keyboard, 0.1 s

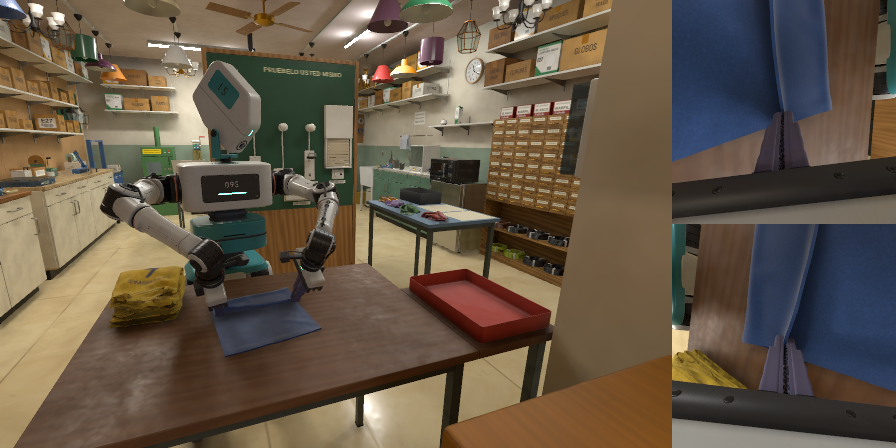R -335 474 875, -13 83 54, 40 54 -74, 3. L -125 474 965, -33 84 44, -40 -54 74, 3. Base. Camera 1306, 0 24 97, 100 0 0

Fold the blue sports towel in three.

R> w1 z15 L> a1 w1 z15
